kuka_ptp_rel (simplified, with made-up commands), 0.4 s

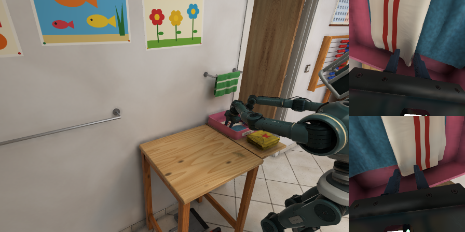R joints 77 8 -77 42 64 -75 -55, 670 -109 51, 27 -2 -96, 96 0 27, 32. L joints 76 1 -75 37 61 -74 -54, 668 55 50, 28 -1 -96, -96 1 -28, 33. Torso joints 413. Base. Camera -218 1126 762, 76 -49 -43, -54 -84 1

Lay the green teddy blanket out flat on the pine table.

R: PTP_REL {A1 1.73, A2 5.47, A3 0.53, A4 12.55, A5 -2.49, A6 -2.38, A7 6.43}
L: PTP_REL {A1 1.67, A2 5.34, A3 0.32, A4 12.74, A5 -2.20, A6 -3.31, A7 6.42}
L: GRIP(32.0)
